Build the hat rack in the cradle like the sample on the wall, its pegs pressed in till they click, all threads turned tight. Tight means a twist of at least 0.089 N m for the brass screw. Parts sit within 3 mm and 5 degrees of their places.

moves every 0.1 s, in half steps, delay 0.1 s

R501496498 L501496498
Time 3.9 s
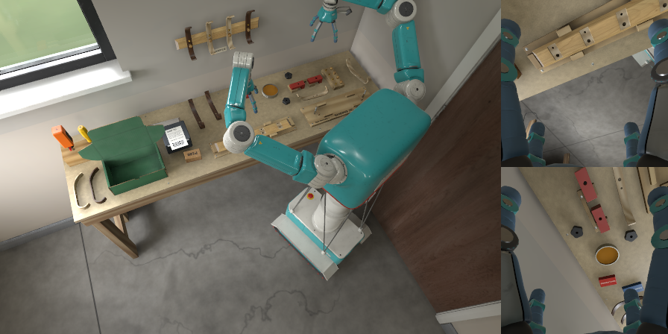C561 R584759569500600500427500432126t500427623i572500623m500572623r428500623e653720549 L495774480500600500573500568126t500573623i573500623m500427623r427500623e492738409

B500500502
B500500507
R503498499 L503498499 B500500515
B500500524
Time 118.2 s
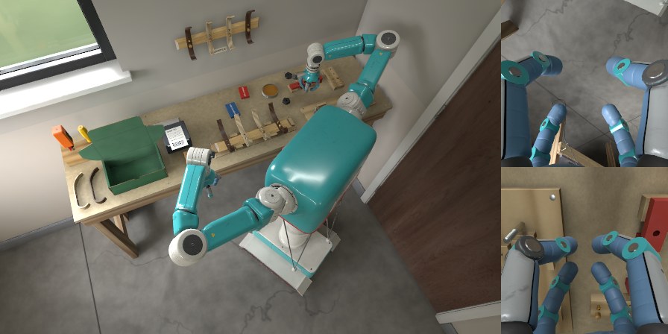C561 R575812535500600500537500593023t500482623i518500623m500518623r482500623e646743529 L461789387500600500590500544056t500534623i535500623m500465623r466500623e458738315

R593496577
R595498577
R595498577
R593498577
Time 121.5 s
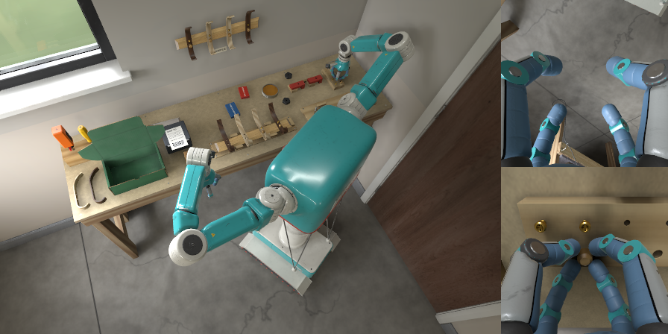C561 R618831571500600500537500593015t500486623i514500623m500514623r486500624e653738521 L461789387500600500590500544056t500534623i535500623m500465623r466500623e458738315

Rt500505497i491500496m500491496r509500495
Rt500508495i486500492m500486492r514500492
hold
R500486500m500488493
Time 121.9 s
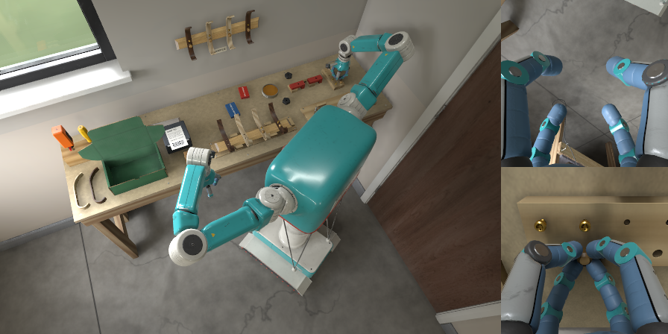C561 R618831571500600500537500593010t500489622i511500623m500511623r489500623e653738521 L461789387500600500590500544056t500534623i535500623m500465623r466500623e458738315

R500464500i488500493
R489448491
R470444474
R448456455e510492487
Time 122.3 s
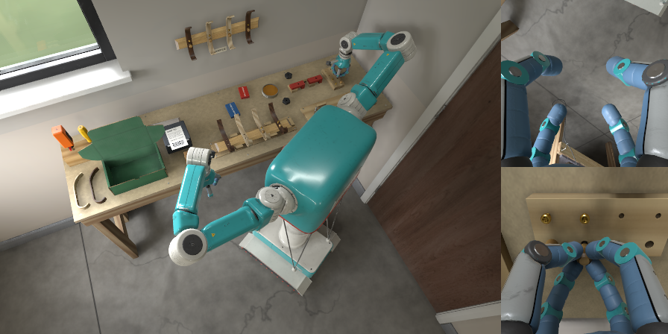C561 R617825570500600500537500593009t500489622i511500622m500511622r489500623e654736519 L461789387500600500590500544056t500534623i535500623m500465623r466500623e458738315

R428476439
R414492428
R409498424
R407498423
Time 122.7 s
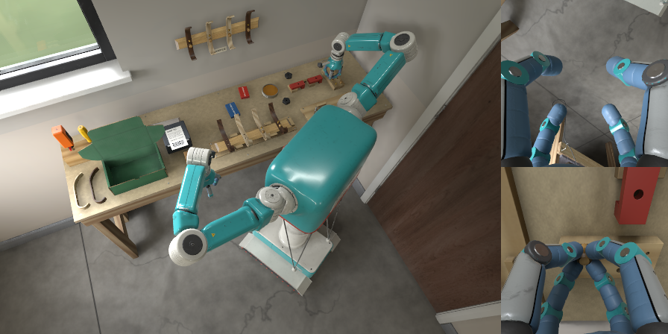C561 R603819558500600500537500593009t500489622i511500622m500511622r489500623e655735518 L461789387500600500590500544056t500534623i535500623m500465623r466500623e458738315

R407498423
R407498423
R407498423
R407498423
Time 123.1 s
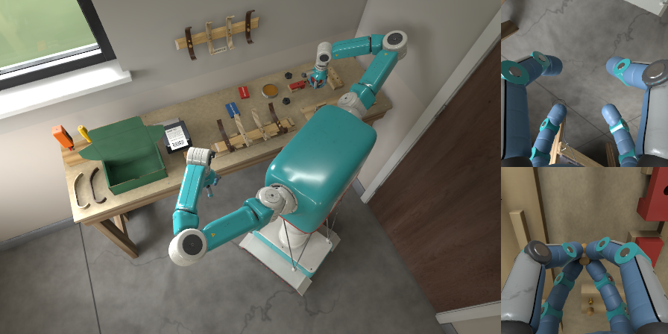C561 R582819542500600500537499593009t500489622i511500622m500511622r489500623e649741527 L461789387500600500590500544056t500534623i535500623m500465623r466500623e458738315

R407496423
R407496423499500502500e401556554
R407498423e389548547
R407498423
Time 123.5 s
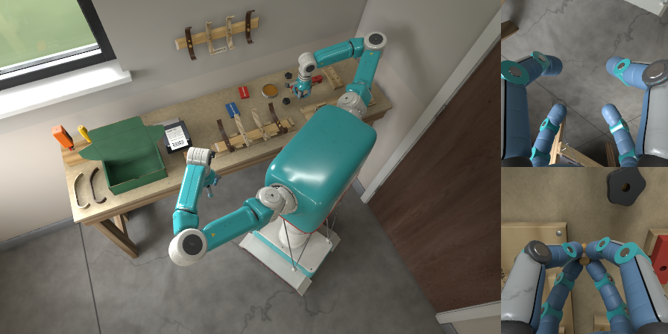C561 R562819525500600500537500593009t500489622i511500622m500511622r489500623e632753540 L461789387500600500590500544056t500534623i535500623m500465623r466500623e458738315

R408498422
R408498422
R408498422
R407496423
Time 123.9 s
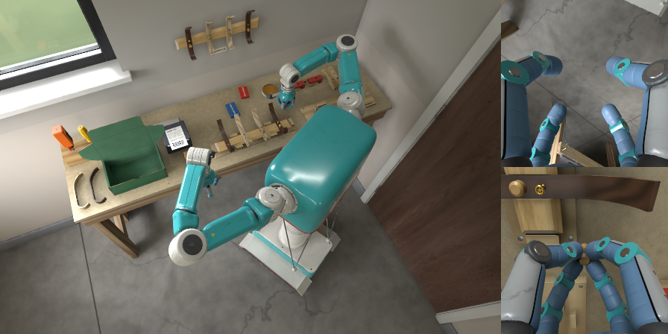C561 R541819509500600500537500593009t500489622i511500622m500511622r489500623e604763546 L461789387500600500590500544056t500534623i535500623m500465623r466500623e458738315

R407496423e374516474
R408498422e378506463
R408498422e383506452
R412496423
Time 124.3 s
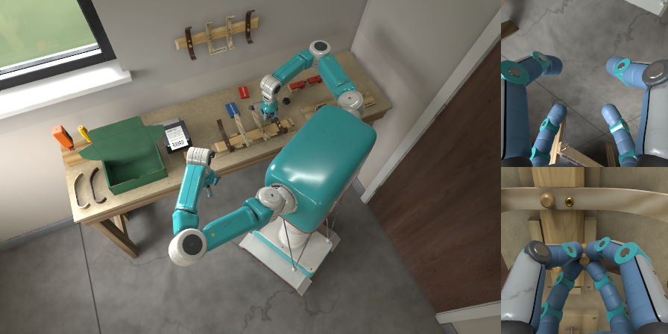C561 R521819492500600500537500593009t500489622i511500622m500511622r489500623e575767540 L461789387500600500590500544056t500534623i535500623m500465623r466500623e458738315

R414496427
R426498436
R445498451i487500493m500488493r514500492
R466496469t500506497i488500494
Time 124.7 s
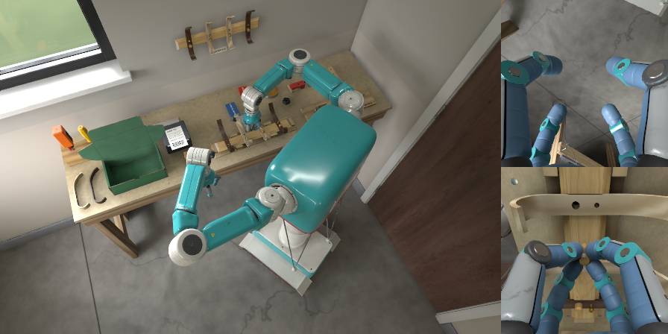C561 R502819477500600500537500593009t500489622i511500622m500511622r489500623e554768527 L461789387500600500590500544056t500534623i535500623m500465623r466500623e458738315

R486496487r513500493
hold
hold
hold
